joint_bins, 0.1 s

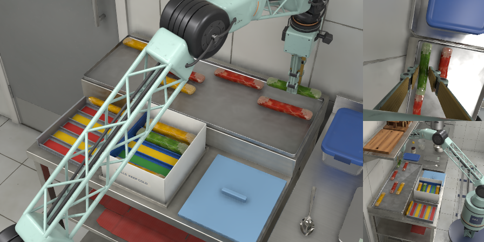R joints 107 49 59 1 68 -111, -264 -959 153, 0 -7 -100, -5 100 -7, 34. Torso joints 15. Base. Camera -560 349 1209, 35 -63 -69, -88 -48 0

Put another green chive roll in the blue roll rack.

128 128 128 128 128 128 47 128 128 128 128
